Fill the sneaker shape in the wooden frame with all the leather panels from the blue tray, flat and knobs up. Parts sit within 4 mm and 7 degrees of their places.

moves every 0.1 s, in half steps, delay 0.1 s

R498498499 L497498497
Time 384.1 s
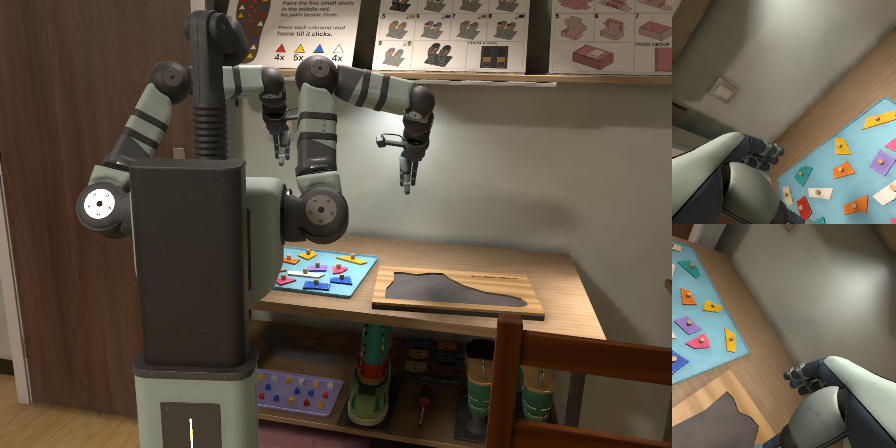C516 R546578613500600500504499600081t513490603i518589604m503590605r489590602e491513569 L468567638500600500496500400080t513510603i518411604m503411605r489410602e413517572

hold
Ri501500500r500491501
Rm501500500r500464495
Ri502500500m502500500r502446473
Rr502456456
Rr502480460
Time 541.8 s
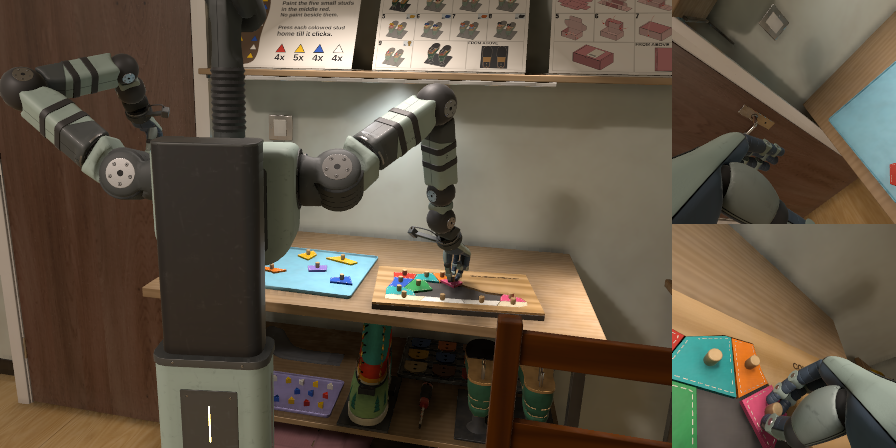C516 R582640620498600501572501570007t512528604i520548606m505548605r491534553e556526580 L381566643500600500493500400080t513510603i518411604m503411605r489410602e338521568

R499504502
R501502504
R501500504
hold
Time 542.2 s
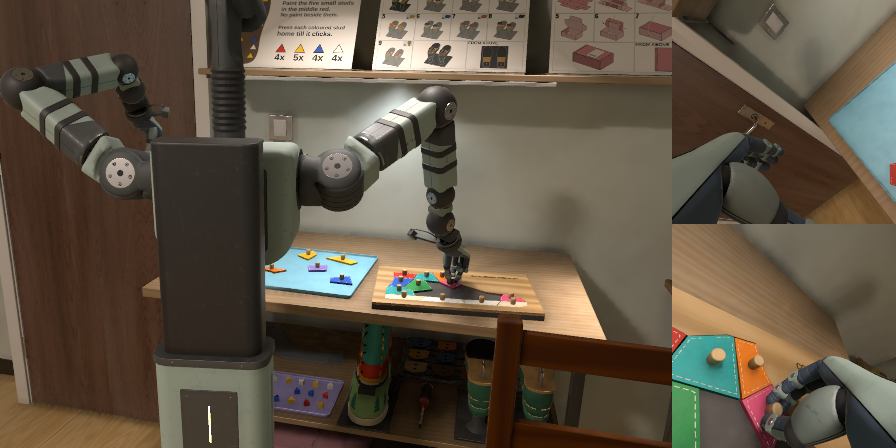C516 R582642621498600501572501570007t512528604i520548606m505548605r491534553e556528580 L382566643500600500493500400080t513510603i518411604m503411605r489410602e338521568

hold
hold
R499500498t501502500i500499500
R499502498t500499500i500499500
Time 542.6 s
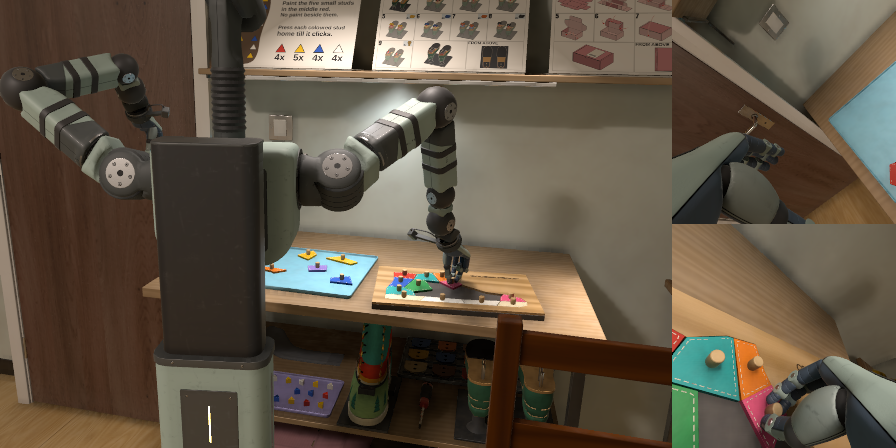C516 R582642621498600501572501570007t512528604i520547606m505548605r491534553e556528581 L382566643500600500493500400080t513510603i518411604m503411605r489410602e338521568

Ri500501500m500501500
R499500498t500499500
R499492498t500499500i500502500m500502500
R498484499t500499500i500503500m500502500
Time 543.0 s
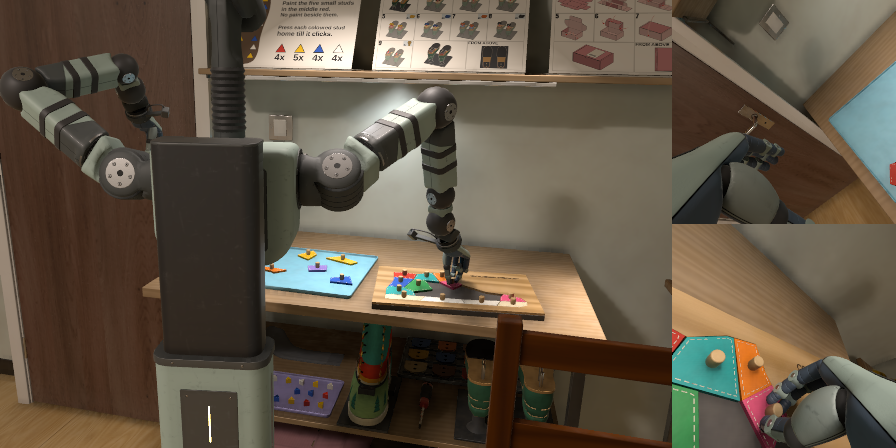C516 R582642621498600501572501570010t512526605i520548606m505549605r491534553e556528581 L382566643500600500493500400080t513510603i518411604m503411605r489410602e338521568

R494472502t500495500i500506500m500506500
R489466505t500495500i500508500m500507500r500500501
R471470515499498498500t500497500r500500502
R450480528
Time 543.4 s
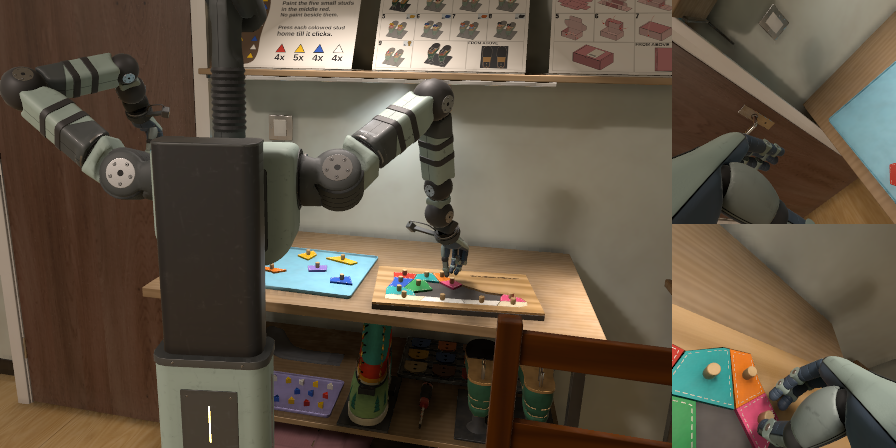C516 R581637622498600501572501570018t512523605i520553606m505554605r491534553e554524580 L382566643500600500493500400080t513510603i518411604m503411605r489410602e338521568

R430490544500496500500
R414496553500494500500e454500548
R405498558499492498500
R400498562499492498500
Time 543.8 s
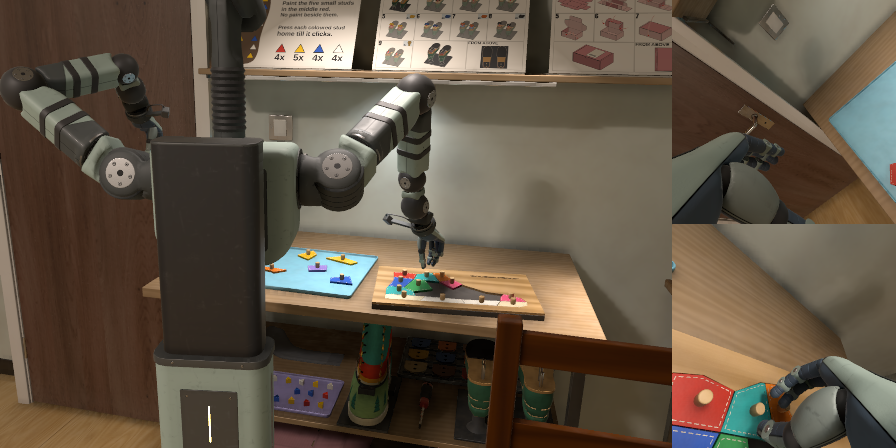C516 R564635633499600501569500573022t512522605i520557606m505556605r491534555e546521587 L382566644500600500493500400080t513510603i518411604m503411605r489410602e338521568

R398498563500494500500
R398498563500494500500
R398500563500492500500
R400500564500492500500
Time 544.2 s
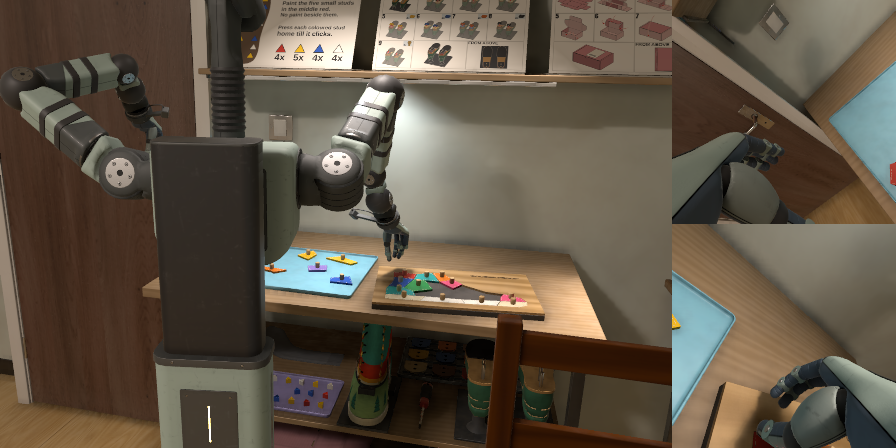C516 R544635646499600500565500576022t512522605i520557606m505556605r491534555e530522599 L381566643500600500493500400080t513510603i518411604m503411605r489410602e338521568

R400498564500494500500
R400498562499494498500
R400500562499492498500
R398500564502492499500
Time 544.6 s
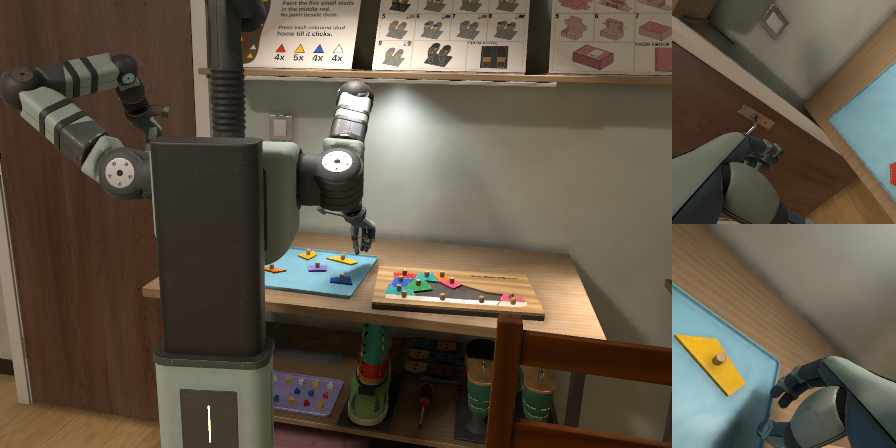C516 R519635662500600500561500579022t512522605i520557606m505556605r491534555e513526606 L381566643500600500493500400080t513510603i518411604m503411605r489410602e338521568

R400498564502492499500
R402498563500492500500
R407502560500494500500
R416504553500494500500
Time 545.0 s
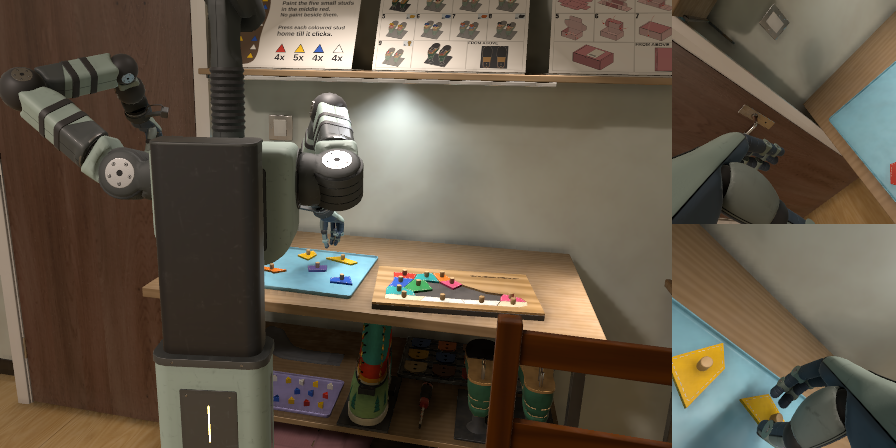C516 R499635675500600500556500583022t512522605i520557606m505556605r491534555e498534610 L381566643500600500493500400080t513510603i518411604m503411605r489410602e338521568

R433508541
R452512529502496499500
R474512516
R490506507
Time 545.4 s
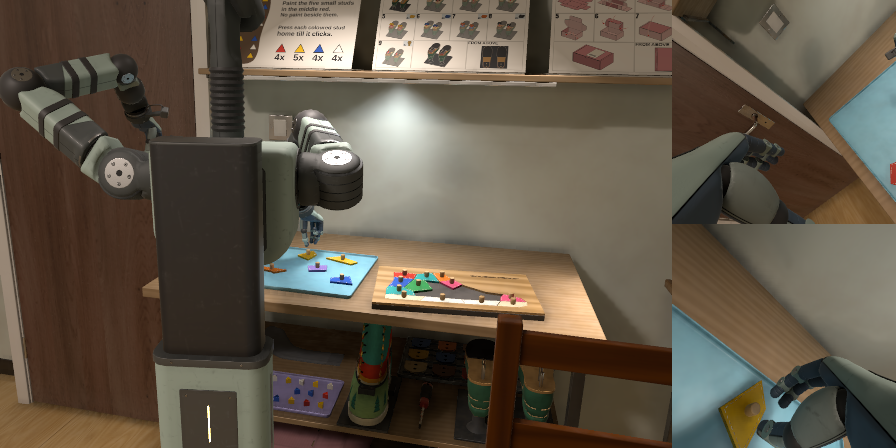C516 R483637686500600500553500585022t512522605i520557606m505556605r491534555e487544612 L381566644500600500493500400080t513510603i518411604m503411605r489410602e338521568

R500502500
hold
hold
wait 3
R506498498
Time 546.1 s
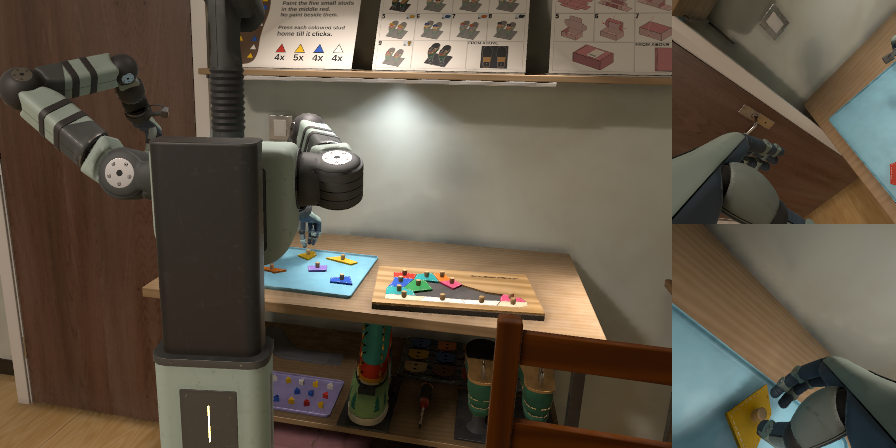C516 R482638686500600500553500585022t512522605i520557606m505556605r491534555e486546612 L381566643500600500493500400080t513510603i518411604m503411605r489410602e338521568

hold
hold
hold
R501506498
R501514498
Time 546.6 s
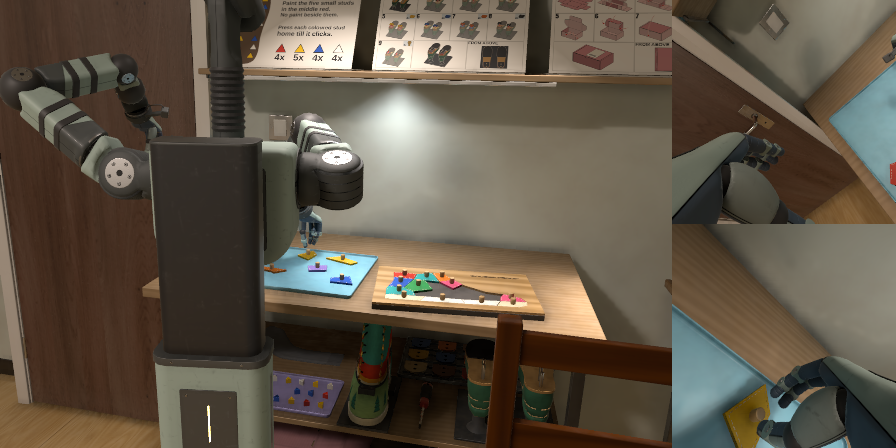C516 R483638686500600500553500585022t512522605i520557606m505556605r491534555e486546612 L381566643500600500493500400080t513510603i518411604m503411605r489410602e338521568

R501522498
R501526498
R501522498
R501514498
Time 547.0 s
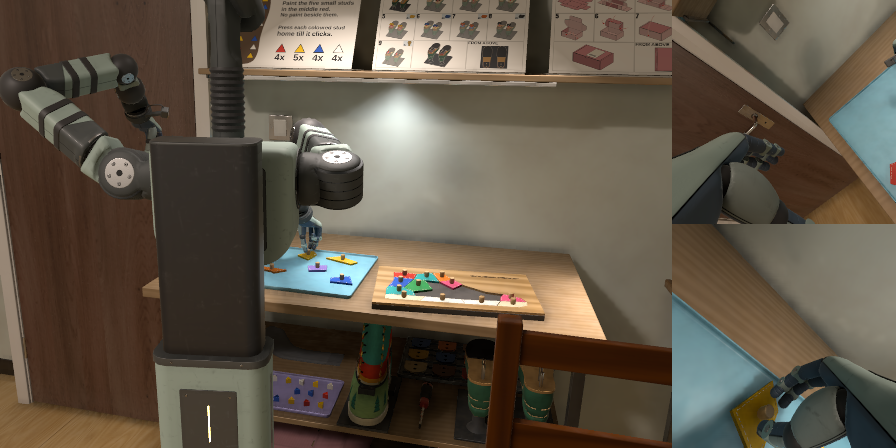C516 R483642686501600500553500585022t512522605i520557606m505556605r491534555e485550613 L381566643500600500493500400080t513510603i518411604m503411605r489410602e338521568

hold
R501502496
hold
Rt500505500i500495500m500497500
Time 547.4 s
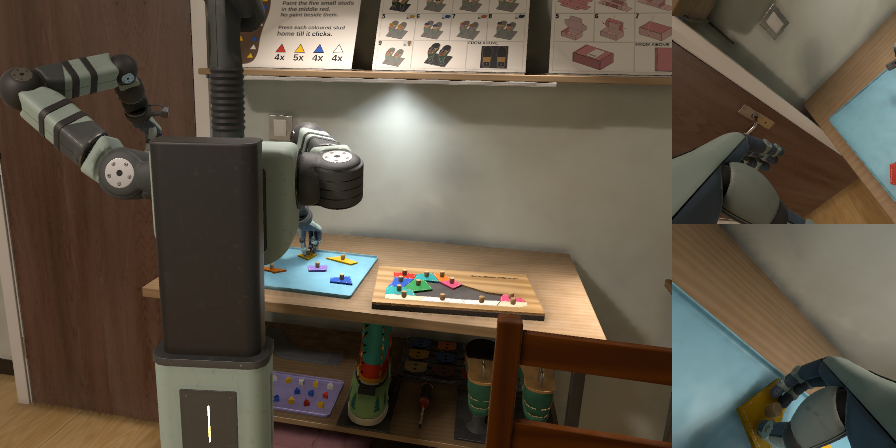C516 R483645686501600500553500585022t512522605i520557606m505556605r491534555e485551613 L381566643500600500493500400080t513510603i518411604m503411605r489410602e338521568

Rt500507500i500494500m500495500
Ri500493499
Rt500506499i499493499m500495500
Rt500505500i499494500m500495500
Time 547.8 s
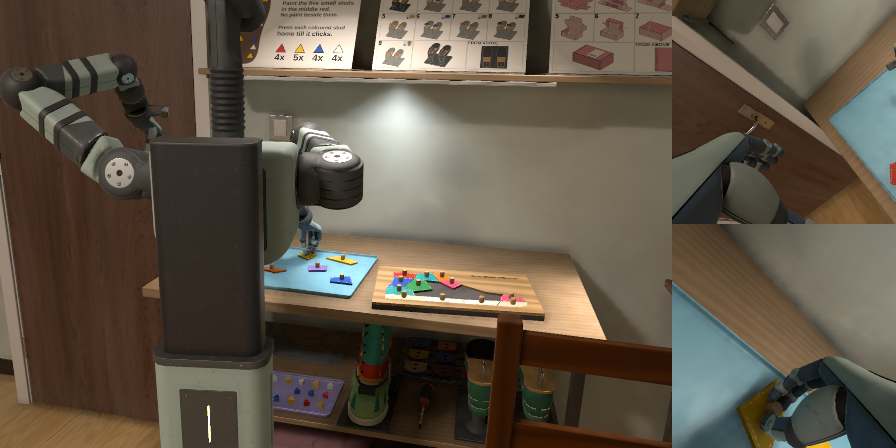C516 R483645686501600500553500585011t512527605i520551605m505552605r491534555e485551613 L381566643500600500493500400080t513510603i518411604m503411605r489410602e338521568

Rt500505500i500495500m500495500
Rt501500500i500501500m500495500
Rt501503499i500497499m500499500
Rt501505498
Ri499496499r500500499
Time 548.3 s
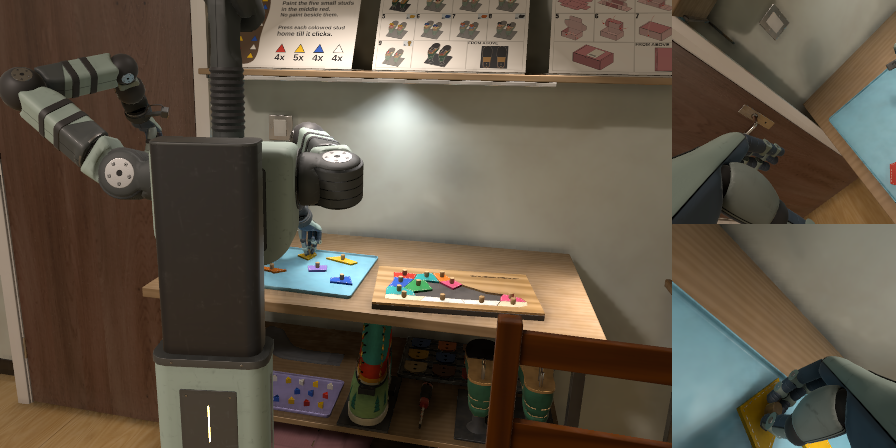C516 R483644686501600500553500585007t512529605i521548606m506548606r491534555e485551613 L381566643500600500493500400080t513510603i518411604m503411605r489410602e338521568

R501496498
R502490499t500504499m500499499
R502478499
R501470498
R501472498
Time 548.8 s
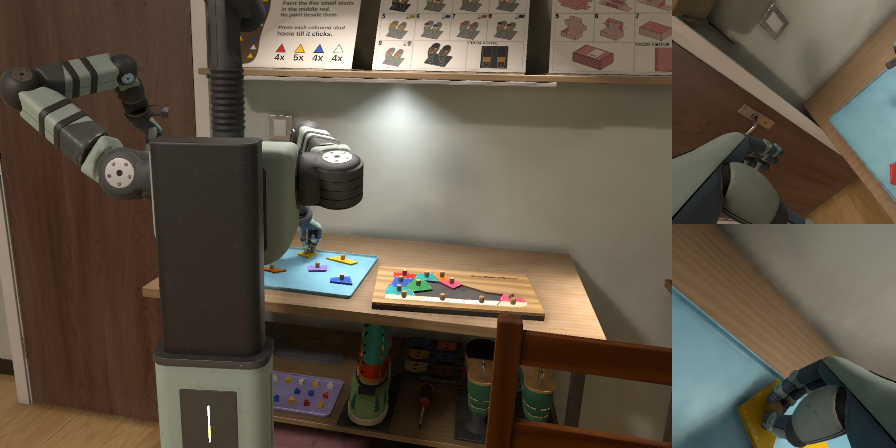C516 R483643686501600500553500585007t512529605i520548606m506548605r491534554e485550613 L381566644500600500493500400080t513510603i518411604m503411605r489410602e338521568

R503484497
hold
hold
hold
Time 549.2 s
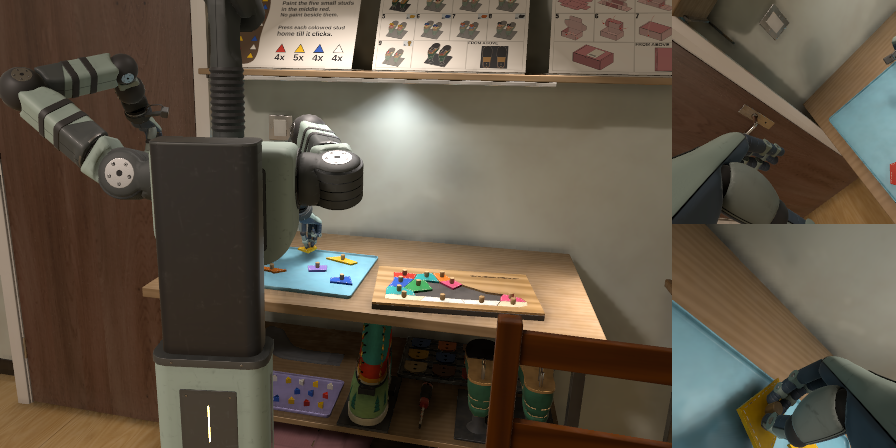C516 R483639686501600500553500585007t512529605i520548606m506548605r491534554e486547613 L381566643500600500493500400080t513510603i518411604m503411605r489410602e338521568

R501492498
R501484498
R506474494501498502500
R515468487501496502500
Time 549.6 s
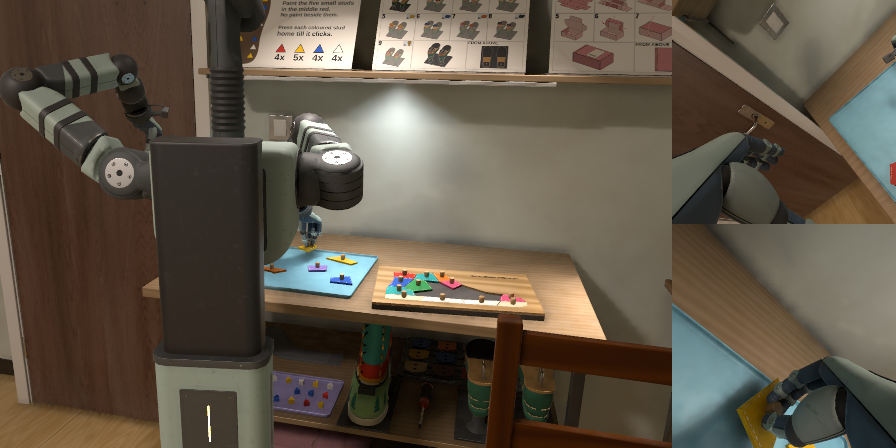C516 R483638686500600500553500585007t512529605i520548606m506548605r491534554e486546612 L381566643500600500493500400080t513510603i518411604m503411605r489410602e338521568

R532472476500490500500
R551482461498484501500
R571490445499480502500
R586496434501474502500
